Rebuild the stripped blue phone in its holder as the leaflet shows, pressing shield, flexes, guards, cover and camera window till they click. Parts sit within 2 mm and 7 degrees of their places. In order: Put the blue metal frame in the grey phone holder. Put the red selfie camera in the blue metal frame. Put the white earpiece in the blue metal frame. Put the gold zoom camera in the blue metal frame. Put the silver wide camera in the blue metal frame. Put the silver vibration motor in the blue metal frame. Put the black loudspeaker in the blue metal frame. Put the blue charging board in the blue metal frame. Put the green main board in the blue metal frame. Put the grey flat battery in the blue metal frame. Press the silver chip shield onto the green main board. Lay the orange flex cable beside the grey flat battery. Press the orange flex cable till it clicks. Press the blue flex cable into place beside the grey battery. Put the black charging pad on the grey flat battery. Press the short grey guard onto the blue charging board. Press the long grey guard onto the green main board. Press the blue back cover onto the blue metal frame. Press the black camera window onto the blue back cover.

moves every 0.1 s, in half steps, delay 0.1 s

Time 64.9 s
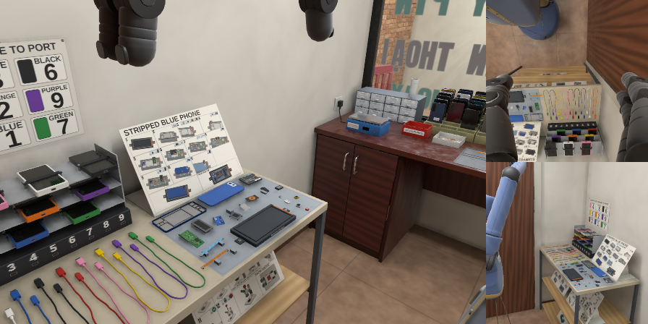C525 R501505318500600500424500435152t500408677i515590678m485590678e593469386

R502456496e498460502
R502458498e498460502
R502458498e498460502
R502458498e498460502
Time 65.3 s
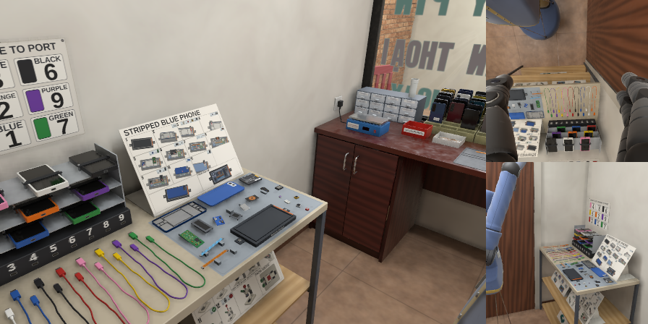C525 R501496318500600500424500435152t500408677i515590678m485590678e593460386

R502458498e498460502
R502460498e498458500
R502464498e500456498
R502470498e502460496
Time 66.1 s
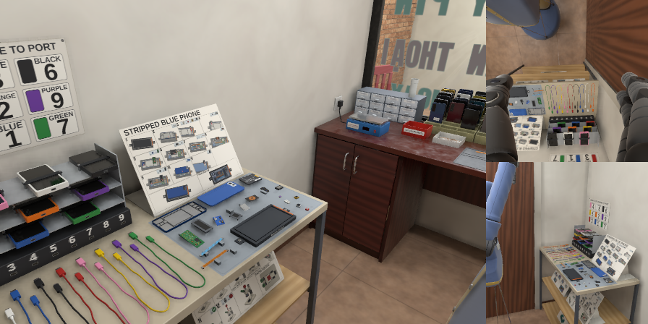C525 R501485318500600500424500435152t500408677i515590678m485590678e593446385

hold
hold
R504502504500504500500t500507500i500494500m500494500
R504508512498510498500t500512500i500488500m500488500
R505514526494518496500t500511500i500489500m500489500
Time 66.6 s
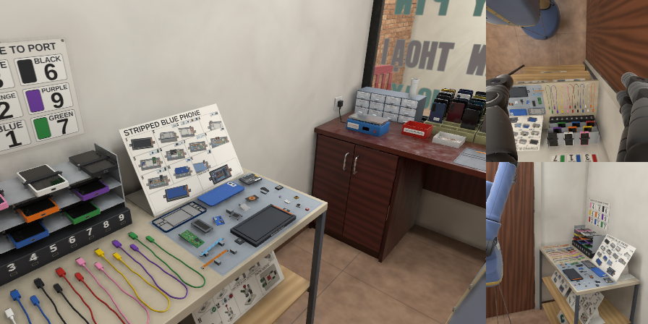C525 R501486319501600500422500437152t500412677i515586679m485586679e594446386

R506522540492526494500t500509499i500490499m500490499
R510534558488536494500t500507499i500489499m500489499
R513544569486546491500t500506500i500496500m500496500e553478514
R517548577484554487500t500506500i500495500m500495500e570472503
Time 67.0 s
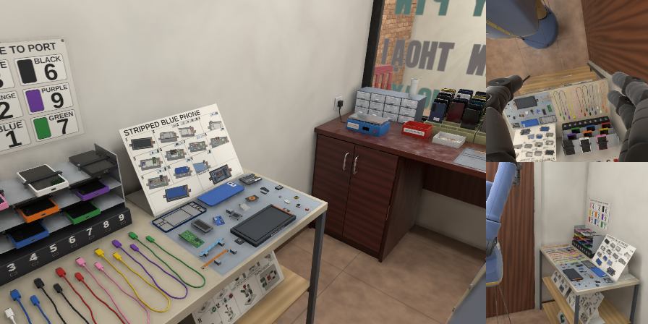C525 R502492329504600492410501456124t500425676i515571678m485571678e602443390

R517552585484558487500t500498501i500496501m500496501e570474503
R514554591484560487500t500508502i500487501m500487501e562480506
R512556591484560487500t500502500i500499500m500499500
R512556589484560487500t500505500i500498500m500498500e553486524
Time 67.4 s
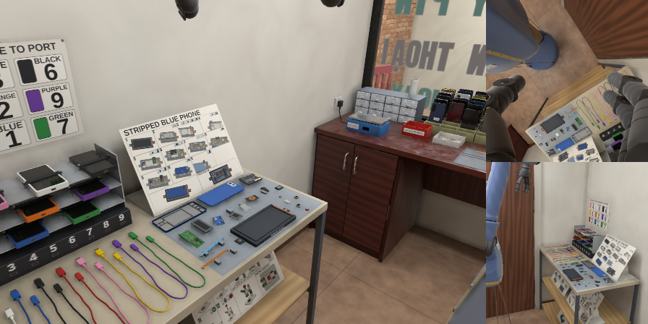C525 R505504348508597478400508497112t500430678i515564679m485564679e616439391

R515556587487560485500t500499498i500505499m500505499e558492544
R514554589489562486500e559496566
R514556589489562486500t500499499e559502576
R514558589489562486500e559508582
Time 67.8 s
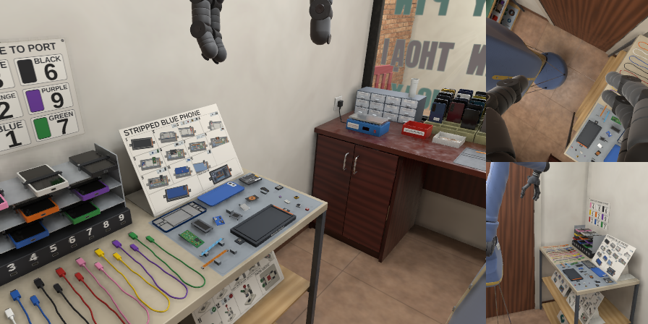C525 R508517367506593464411521540114t500430676i515567678m485567678e627438406

R515556587489562486500e558514588
R515556585491562486500e558520596
R515556585491562484500e556528600
R515556585491562484500e554536604
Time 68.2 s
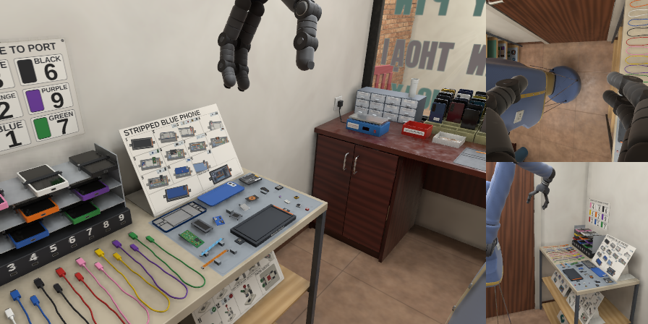C525 R511529386498589454441536572115t500430676i515568678m485568678e639443428

R515556585493562484500e552546608
R517556583493562482500e550554608
R517556583493564482500e546562610
R515554583493564482500e542570608
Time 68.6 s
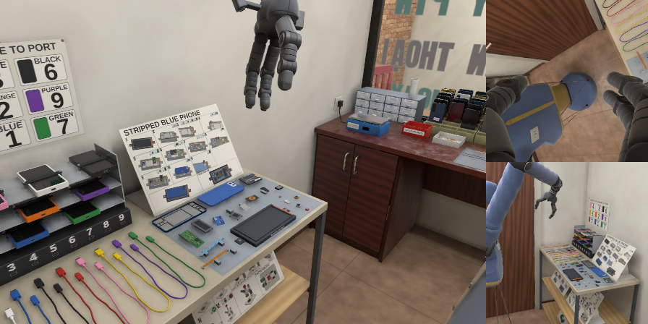C525 R513542406487586450485548586115t500430676i515568678m485568678e649455453

R515554583495562482500e538576604
R515554583495562480500e535570585
R513554583495562480500
R513554583495562480500
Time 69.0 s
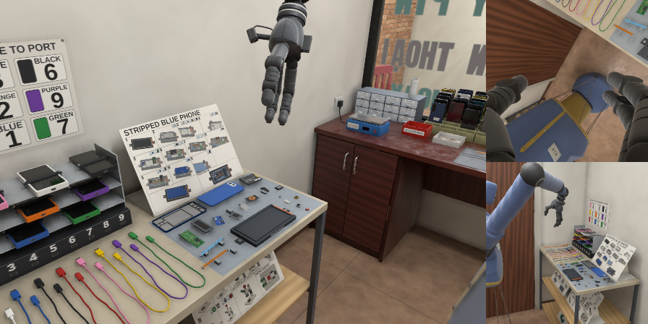C525 R516555425477585453532552579115t500430676i515568678m485568678e657470471

R513554583497562480500
R513554581497560480500e520542541
R513552583497560480500e514544541
R513554585499560480500
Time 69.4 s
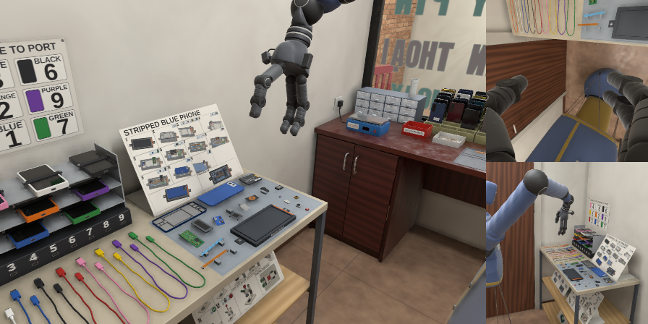C525 R519567443470587461570547553115t500430676i515568678m485568678e662478480

R511552582499558478500
R511552580501558478500
R509552582501558478500e485522521
R511552582503556478500e479532527
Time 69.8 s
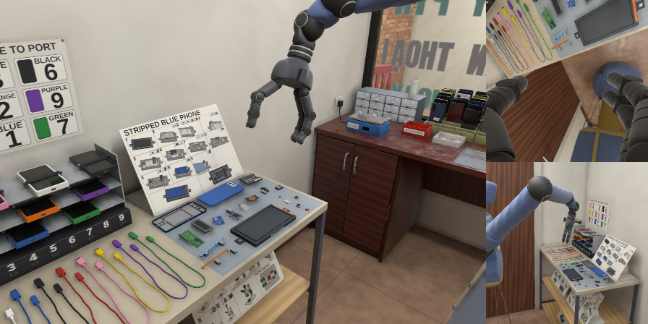C525 R522580463470592473592535516115t500430676i515568678m485568678e661483484

R511554584503556478500
R509552582505554476500
R507550580507552476500e453528522
R507552580507552476500e447532526
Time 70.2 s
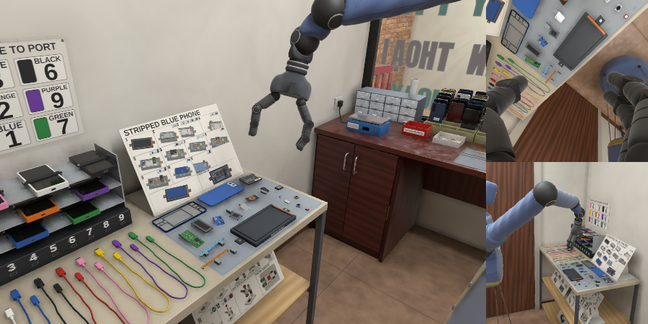C525 R525592482477596485596519478115t500430676i515568678m485568678e654489488

R509554584507550476500e441526518
R507548578509546476500e437534521
R505544568509540478500e437536519
R504536556509532482500
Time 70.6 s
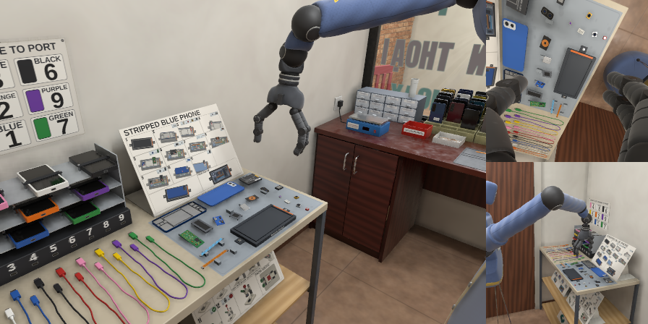C525 R527604500490599494584505446115t500430676i515568678m485568678e643496493

R502526542509524486500
R499514528506518490500
R497508516504510494500
R498502506502504496500
